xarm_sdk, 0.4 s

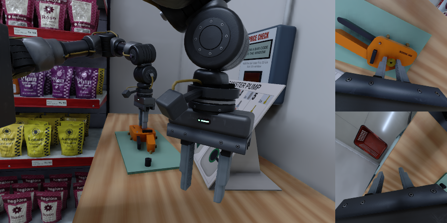R 619 -111 116, 0 0 -100, -86 51 0, 42. L 472 420 61, 0 0 -100, -49 87 1, 24. Base. Camera 553 -383 281, 2 98 -19, 100 -1 7
right.set_servo_cartesian([619.0, -111.2, 115.8, 179.8, 0.1, -120.8])
right.set_gripper_position(324)
left.set_servo_cartesian([472.1, 419.8, 60.7, 179.7, 0.1, -150.9])
left.set_gripper_position(187)
base.move(0.0, 0.0, 0.0)

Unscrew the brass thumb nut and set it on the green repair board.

right.set_servo_cartesian([618.9, -111.6, 115.7, 179.8, 0.1, -120.8])
left.set_servo_cartesian([472.5, 419.9, 58.7, 180.1, -0.1, -151.4])
left.set_gripper_position(303)
